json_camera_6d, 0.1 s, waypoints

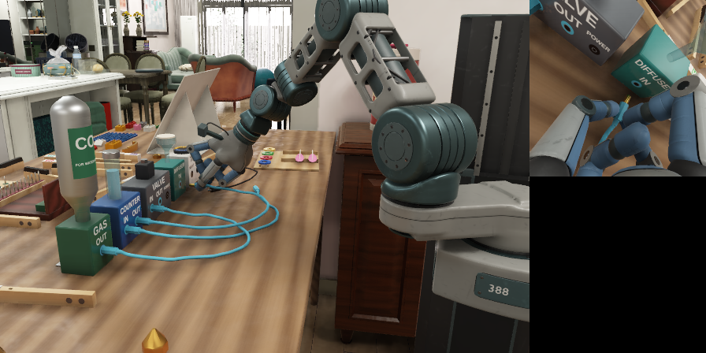R -148 18 1106, -62 68 40, 30 -28 91, 8, tips 0 -10 157, 21 0 125, 0 17 160, 24 0 98. Base. Camera 380, 0 -96 -29
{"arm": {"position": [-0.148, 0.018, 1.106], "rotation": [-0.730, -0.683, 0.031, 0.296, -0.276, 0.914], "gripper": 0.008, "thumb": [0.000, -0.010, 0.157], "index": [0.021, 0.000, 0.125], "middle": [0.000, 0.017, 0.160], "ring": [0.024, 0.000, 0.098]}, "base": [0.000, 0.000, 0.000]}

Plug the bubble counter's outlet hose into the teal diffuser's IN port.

{"arm": {"position": [-0.154, 0.018, 1.109], "rotation": [-0.730, -0.683, 0.029, 0.294, -0.275, 0.915], "gripper": 0.000, "thumb": [0.000, -0.001, 0.152], "index": [0.021, 0.000, 0.125], "middle": [0.000, 0.002, 0.154], "ring": [0.024, 0.000, 0.098]}, "base": [0.001, 0.000, 0.001]}
